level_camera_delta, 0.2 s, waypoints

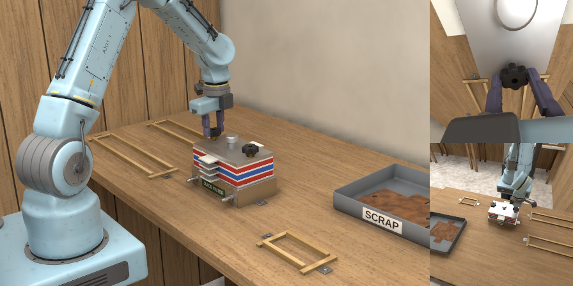R -15 494 1444, 0 100 0, -74 0 -68, 35. Base. Camera 634, -2 35 94, 100 5 0

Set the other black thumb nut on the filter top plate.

R503501491501560499465 B500500500
